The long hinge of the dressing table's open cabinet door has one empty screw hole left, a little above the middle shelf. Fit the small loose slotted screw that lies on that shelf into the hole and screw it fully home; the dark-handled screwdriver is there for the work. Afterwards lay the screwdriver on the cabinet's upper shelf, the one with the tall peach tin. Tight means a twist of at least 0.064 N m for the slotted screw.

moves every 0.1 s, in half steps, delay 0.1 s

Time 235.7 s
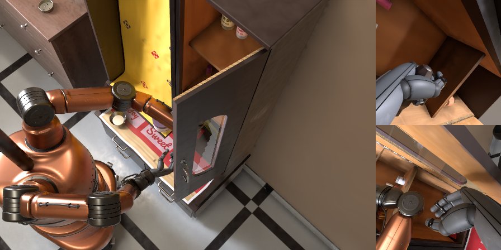C567 R491878375528493596586546478013t512527604i518552605m503552605r489553603e444804307 L520825413489402484436519425000t529443585i518467558m504468558r495474554e444861428

L477496458538484475500
L475496446537474481500e505496487
L475496441535468485500
L483500459522478489500
L495500484
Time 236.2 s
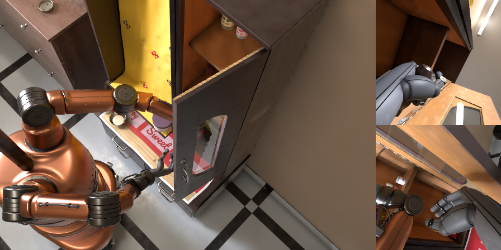C567 R491878375528493596586546478013t512527604i518552605m503552605r489553603e444804307 L513825399478420444460560431000t529443585i518467558m504468558r495474554e446858425

hold
hold
L502500508496508500500
L505500521489514503500
L503500529488516505500
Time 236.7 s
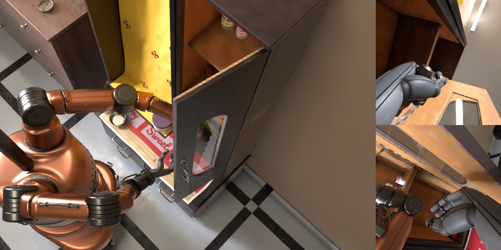C567 R491878375528493596586546478013t512527604i518552605m503552605r489553603e444804307 L513825399478420444460560431000t529443585i518467558m504468558r495474554e446858424

L503500533486518506500
L510502541476520510500
L518506546466524516500
L522508544455518525500
L521508536444510536500
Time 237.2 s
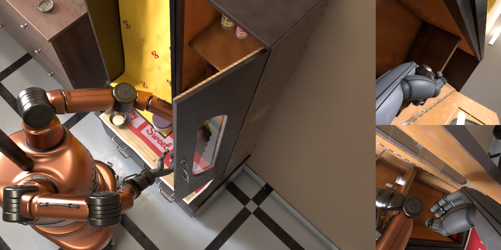C567 R491878375528493596586546478013t512527604i518552605m503552605r489553603e444804307 L516825410477409465443542429000t529443585i518467558m504468558r495474554e444860427

L519508528437504546500e477532531
L519506524433500553500
L520506522432500559500
L519508519435500562500
L517512518437502562500
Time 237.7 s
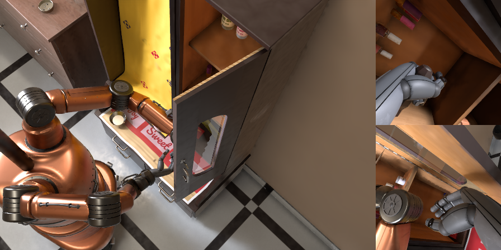C567 R491878375528493596586546478013t512527604i518552605m503552605r489553603e444804307 L523827420519404522437471428000t529443585i518467558m504468558r495474554e440867433

L518516517436502561500
L517520516435500562500
L513526514436500563500
L510530510435500562500
L507532508435500562500
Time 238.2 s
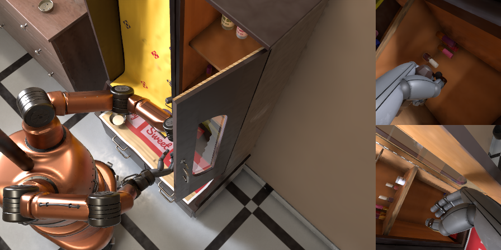C567 R491878375528493596586546478013t512527604i518552605m503552605r489553603e444804307 L529834426562456565474410465000t529443585i518467558m504468558r495474554e443864427

L503534504435500562500e526432469
L500534500436502561500e524412485
L496530495439502558500e519398494
Re500500500 L491526495444500554500e511394492
Re500498500 L486526488450496543500e505412487
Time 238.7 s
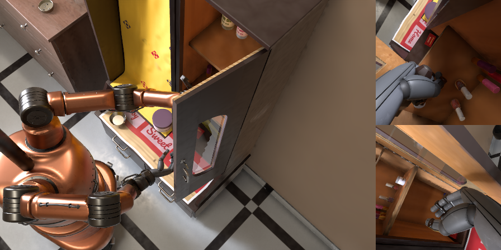C567 R491878375528493596586546478013t512527604i518552605m503552605r489553603e444804307 L530847427564542565534409525000t529443585i518467558m504468558r495474554e450838420

L482526479455488528500e502444488
L480528473457484520500e498468495
L477530474457484516500e499486506
L478524470459482517500e496486507
L475520466460480519500e499486502
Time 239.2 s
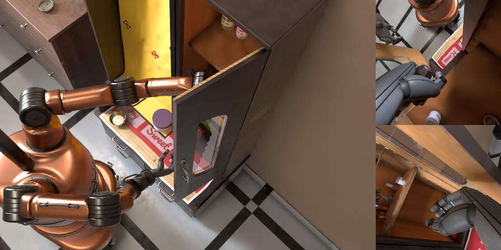C567 R491878375528493596586546478013t512527604i518552605m503552605r489553603e443804307 L525855421545575548547434559000t529443585i518467558m504468558r495474554e450830419

L483506468470486513500e500486500
Le500500500
L500500496497498501500
hold
L502498496
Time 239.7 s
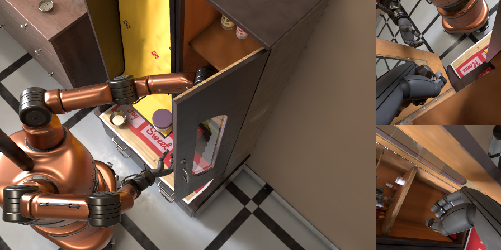C567 R491878375528493596586546478013t512527604i518552605m503552605r489553603e444804307 L521858415533588535546453575000t529443585i518467558m504468558r495474554e449828419

L502498496
hold
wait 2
L499498497
L497496496
L497496496
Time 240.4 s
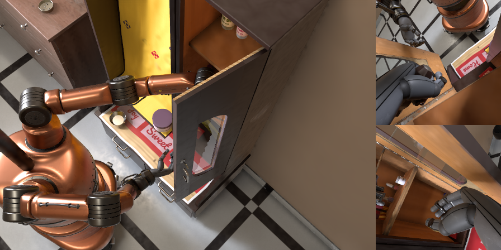C567 R491878375528493596586546478013t512527604i518552605m503552605r489553603e444804307 L521858414533588535546453575000t529443585i518467558m504468558r495474554e450827418

L497496496
hold
L496496498
Le498496508
L499498497
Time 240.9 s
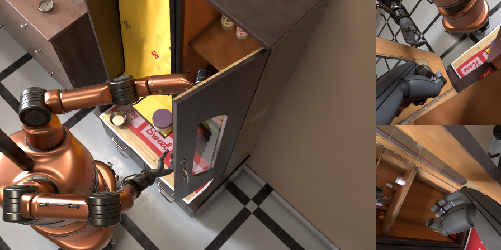C567 R491878375528493596586546478013t512527604i518552605m503552605r489553603e444804307 L521858413532588535546453575000t529443585i518467558m504468558r495474554e449827419

L500498500
hold
hold
hold
L508496506505506496500
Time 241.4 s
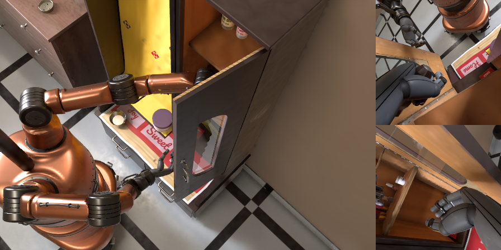C567 R491878375528493596586546478013t512527604i518552605m503552605r489553603e444804307 L521858414532588536546453575000t529443585i518467558m504468558r495474554e449827419

L515494515514512491500
L518486521525514486500
L521480525534514484500
L521474525538516484500
L522470523541516483500
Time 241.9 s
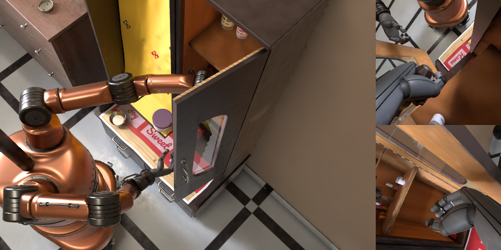C567 R491878375528493596586546478013t512527604i518552605m503552605r489553603e444804307 L526854420546573550547432556000t529442585i518467558m504468559r495474554e449826419

L523468521544514478500
L523468517546512470500
L517466511552506458500
L511466506559502445500
L505468498562500440500
